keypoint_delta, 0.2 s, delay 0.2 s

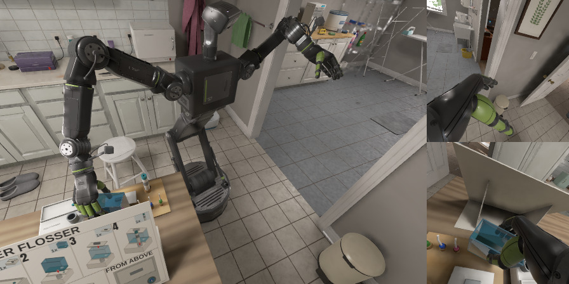R -327 651 338, 25 97 3, 14 -1 -99, 49, tips 16 15 125, 21 79 125, 4 79 125, -12 79 122, -27 84 110. L 498 303 758, 21 62 -76, -96 -3 -29, 96, tips 15 12 123, 21 -106 124, 4 -106 125, -13 -107 122, -28 -104 102. Base. Camera 781, 5 69 73, 100 -8 0

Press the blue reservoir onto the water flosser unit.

R489479510519500467482500497t501545484i500474494m501486497r501493499l500499500 L500500500500500500500500500 B500500500
